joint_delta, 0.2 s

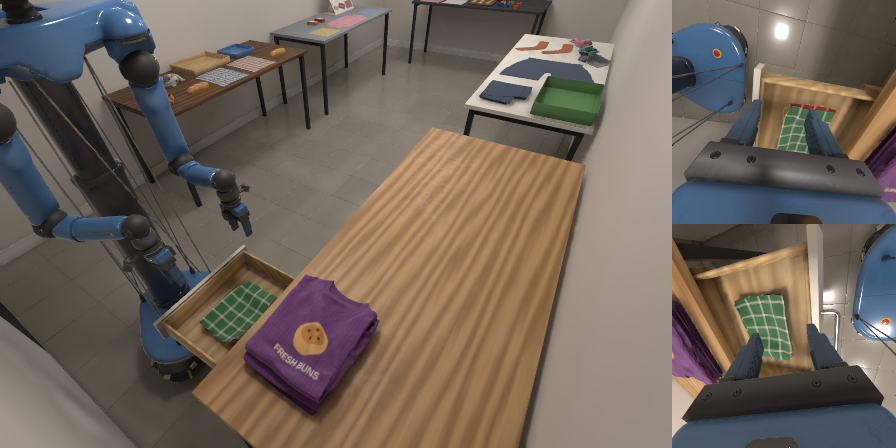R joints -24 -15 117 -8 -81 -67, 405 -110 889, 37 1 -93, -93 -2 -37, 62. L joints -8 -2 111 -1 -105 -82, 436 171 909, 6 0 -100, 100 2 6, 62. Torso joints 767. Base. Camera 1278 -384 1798, -43 59 -68, 83 56 -4

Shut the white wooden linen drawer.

R503504495502500497500 L501504493500501499500 B498500500
